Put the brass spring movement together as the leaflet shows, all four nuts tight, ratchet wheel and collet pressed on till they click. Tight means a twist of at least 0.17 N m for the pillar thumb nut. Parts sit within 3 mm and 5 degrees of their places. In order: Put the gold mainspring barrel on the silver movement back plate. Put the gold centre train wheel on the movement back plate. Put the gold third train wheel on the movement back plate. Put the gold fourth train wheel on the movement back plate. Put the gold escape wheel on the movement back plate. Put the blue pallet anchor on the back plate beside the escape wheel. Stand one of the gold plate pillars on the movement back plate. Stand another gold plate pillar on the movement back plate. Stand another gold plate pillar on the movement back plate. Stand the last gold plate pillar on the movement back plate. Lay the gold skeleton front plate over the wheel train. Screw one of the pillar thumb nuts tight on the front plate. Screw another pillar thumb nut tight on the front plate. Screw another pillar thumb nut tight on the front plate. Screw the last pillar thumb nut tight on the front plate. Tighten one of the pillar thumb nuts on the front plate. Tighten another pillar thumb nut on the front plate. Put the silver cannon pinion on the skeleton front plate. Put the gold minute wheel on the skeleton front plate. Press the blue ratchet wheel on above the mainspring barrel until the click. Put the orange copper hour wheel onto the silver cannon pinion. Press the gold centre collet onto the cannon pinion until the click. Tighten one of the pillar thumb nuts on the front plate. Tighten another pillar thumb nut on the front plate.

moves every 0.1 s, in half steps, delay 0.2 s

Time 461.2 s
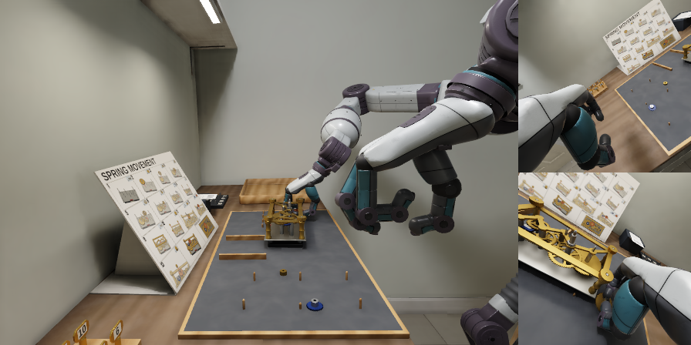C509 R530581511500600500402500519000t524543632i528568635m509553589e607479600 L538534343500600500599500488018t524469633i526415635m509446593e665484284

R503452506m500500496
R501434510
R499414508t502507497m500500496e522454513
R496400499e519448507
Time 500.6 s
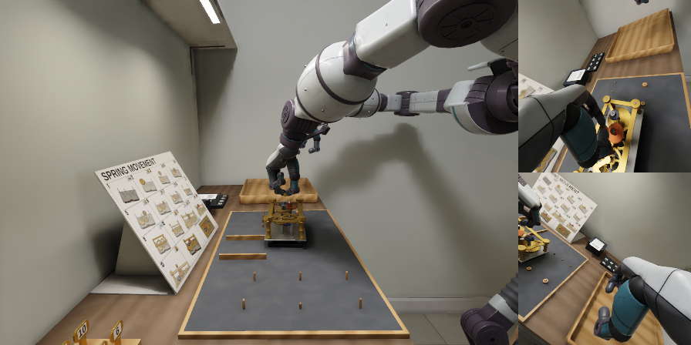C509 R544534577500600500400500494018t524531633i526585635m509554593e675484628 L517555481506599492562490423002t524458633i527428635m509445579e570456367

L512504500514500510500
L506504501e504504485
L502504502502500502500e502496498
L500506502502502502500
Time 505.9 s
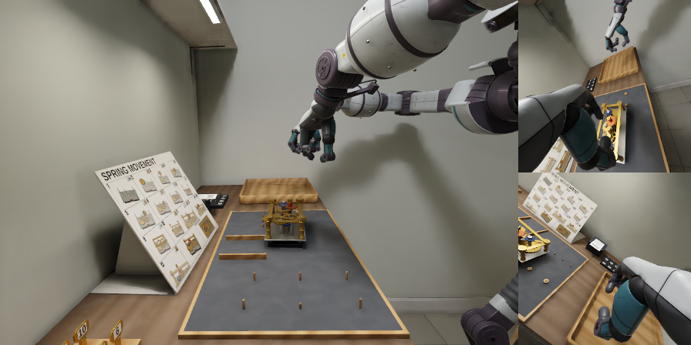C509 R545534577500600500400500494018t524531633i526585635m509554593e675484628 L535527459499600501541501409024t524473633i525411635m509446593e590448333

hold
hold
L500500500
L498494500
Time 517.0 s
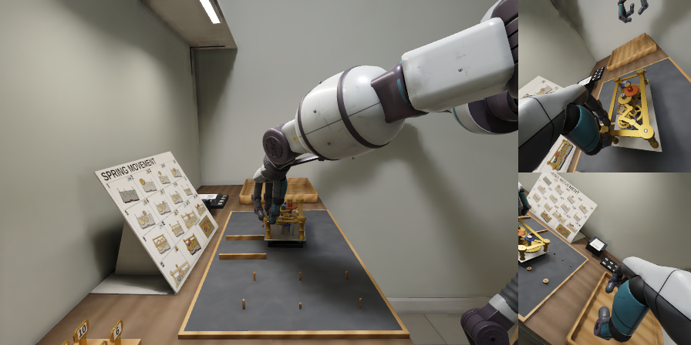C509 R544534577500600500400500494018t524531633i526585635m509554593e675483628 L503560455495599511540512409012t522459653i532426654m505426654e580478338

L496500499502540500500
L498500502502518500500
hold
Lt499468486i497523491m502510495
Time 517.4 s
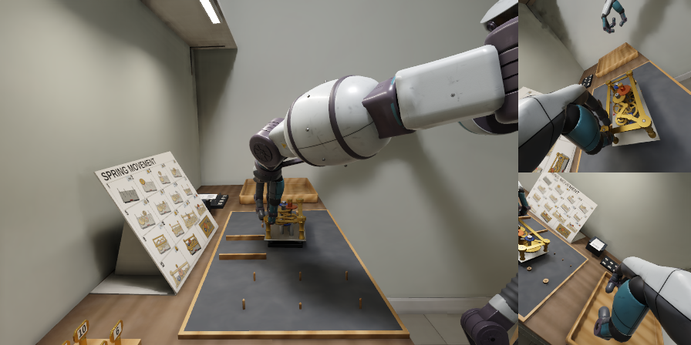C509 R544534577500600500400500494018t524531633i526585635m509554593e675484628 L502560455498599512518513402011t526458653i532425654m505428654e578487340

hold
L500500502500502500500
L498500500500510500500
L498500500500520500500
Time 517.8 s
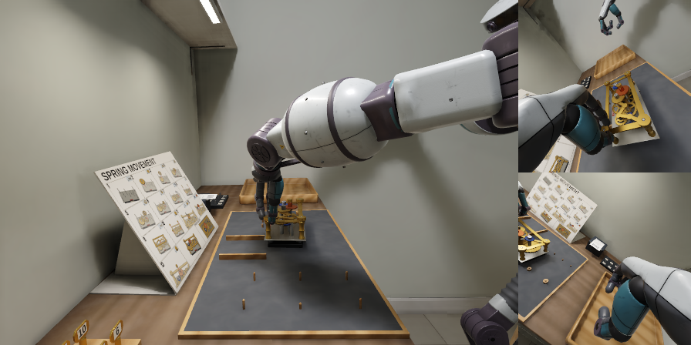C509 R544534577500600500400500494018t524531633i526585635m509554593e675484628 L502560455498599512517512402012t525458653i530424654m505427654e578487340

L498500500500518500500
Lt497468486
hold
hold
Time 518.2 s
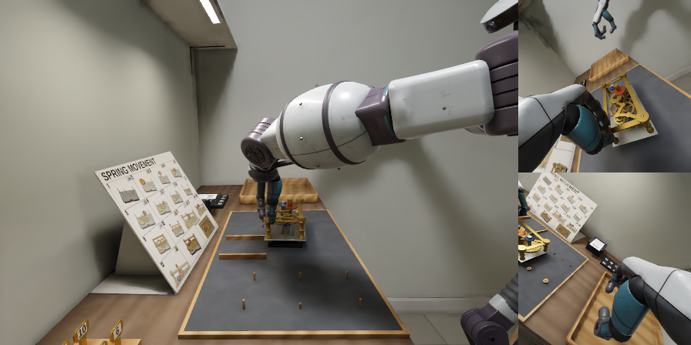C509 R544534577500600500400500494018t524531633i526585635m509554593e675484628 L502560455499599512507512401012t527458652i529424655m505428654e577490342

Lt496479492i500516494m501507497
Lt499495499i500504499m500502499
Lt500501500i500499500m500499500
hold
Li499499500m500499500
Lt500500499m500499500
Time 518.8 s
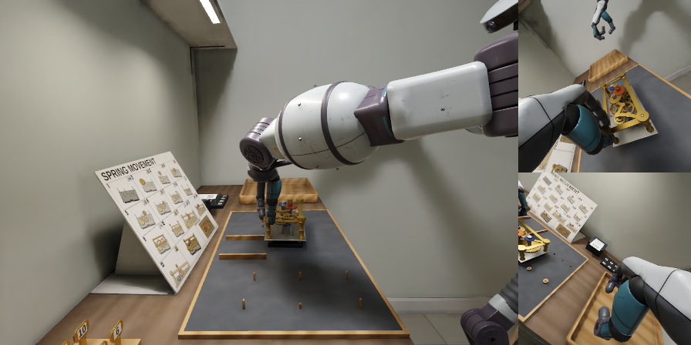C509 R544534577500600500400500494018t524531633i526585635m509554593e675484628 L502560455499599512507512401015t527460653i530422655m505427654e577490342

Lt500503500i500497500m500496500
Lt497507500i500493500m501490500
Lt495510500i501490499m501487500
Lt495507500i501495499m501492500
Lt497503500i501500500m500498500
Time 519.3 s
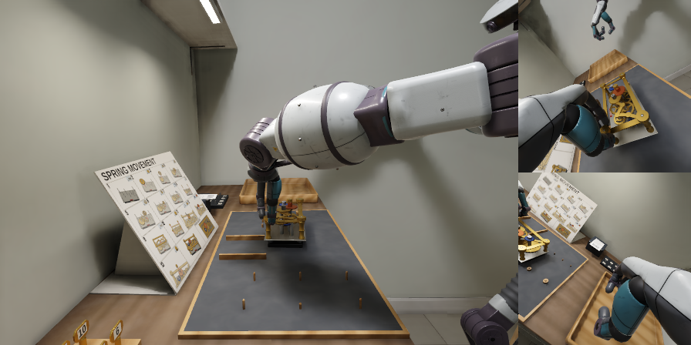C509 R544534577500600500400500494018t524531633i526585635m509554593e675484628 L502560455499599512507512401026t526465653i529417655m505419654e577490342

hold
hold
hold
hold
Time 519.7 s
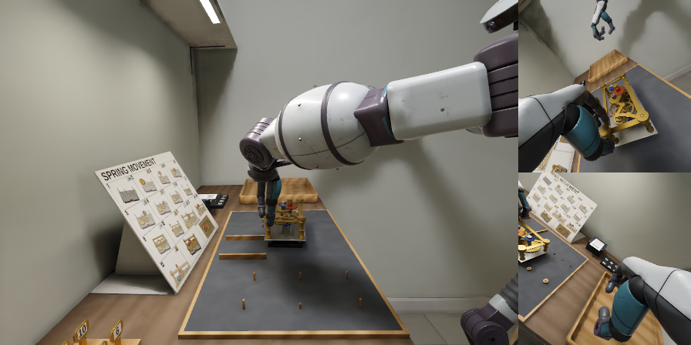C509 R544534577500600500400500494018t524531633i526585635m509554593e675484628 L502560455499599512507512401035t522470653i530415655m505415654e577490342

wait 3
L500488500i500499500
L500470502
L503446508500496500500e503462495
L508436513498488500500e501450496
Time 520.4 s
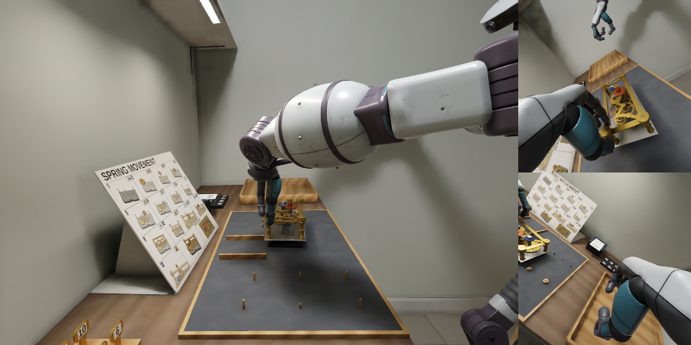C509 R544534577500600500400500494018t524531633i526585635m509554593e675484628 L502557455499599512507512401035t522470653i530414655m505415654e577489342

L516452526498478498500e503446495
L523482537498468498500e502442502
L524492543498464500500e501428510
L526496545498464500500
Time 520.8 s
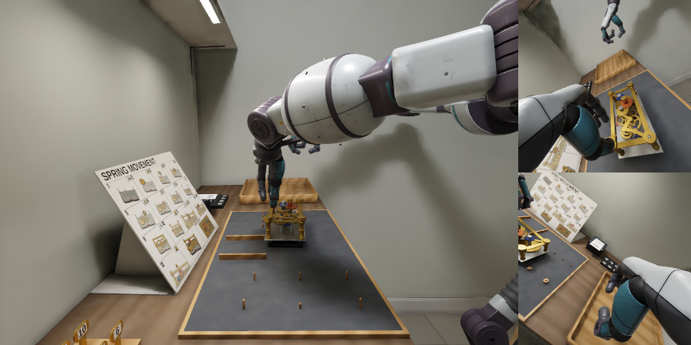C509 R544534577500600500400500494018t524531633i526585635m509554593e675484628 L505548460498599510522511403035t522470653i530414655m505415654e578478341

L528500544500464500500
L526498543500464500500
L526498539500468500500
L525498537498470500500e496440543
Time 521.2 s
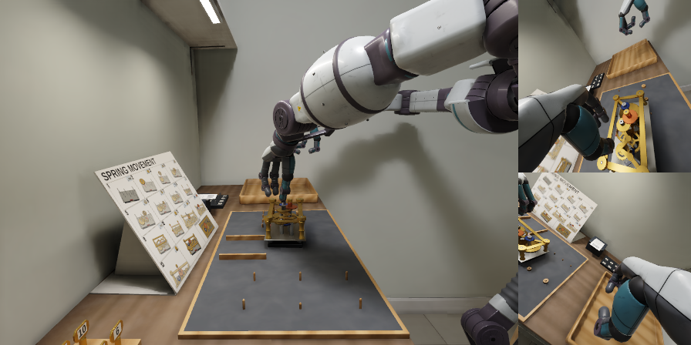C509 R544534577500600500400500494018t524531633i526585635m509554593e675483628 L511548469496600509548510413035t522470653i530414655m505415654e577459348

L526500539498468500500e493470535
L524500541498466500500e489488534
L524496543500464502500e485502534
L526498543500462502500
